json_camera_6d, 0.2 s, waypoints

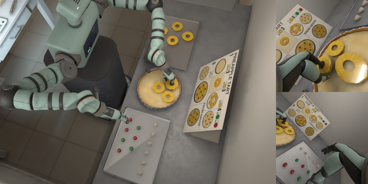R -96 119 1075, 9 39 92, 94 26 -20, 81, tips 13 -10 103, 20 89 104, 5 90 105. L 179 -61 1365, 9 38 92, -78 -55 30, 9, tips 13 -24 105, 13 -53 105, 6 -37 54. Base. Camera 1293, -9 -38 -92
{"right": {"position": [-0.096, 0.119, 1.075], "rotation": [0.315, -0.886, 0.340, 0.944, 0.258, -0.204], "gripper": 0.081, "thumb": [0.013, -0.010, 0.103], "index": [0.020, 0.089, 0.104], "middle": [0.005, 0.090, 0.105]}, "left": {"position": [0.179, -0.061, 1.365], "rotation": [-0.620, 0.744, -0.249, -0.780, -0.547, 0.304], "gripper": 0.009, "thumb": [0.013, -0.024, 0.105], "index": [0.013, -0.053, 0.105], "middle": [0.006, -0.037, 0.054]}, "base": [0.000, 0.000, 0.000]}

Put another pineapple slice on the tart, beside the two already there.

{"right": {"position": [-0.096, 0.118, 1.075], "rotation": [0.315, -0.886, 0.340, 0.944, 0.258, -0.204], "gripper": 0.081, "thumb": [0.013, -0.010, 0.103], "index": [0.020, 0.089, 0.104], "middle": [0.006, 0.090, 0.105]}, "left": {"position": [0.180, -0.057, 1.375], "rotation": [-0.619, 0.745, -0.249, -0.780, -0.547, 0.304], "gripper": 0.000, "thumb": [0.013, -0.030, 0.103], "index": [0.014, -0.047, 0.104], "middle": [0.006, -0.037, 0.055]}, "base": [0.000, 0.000, 0.000]}
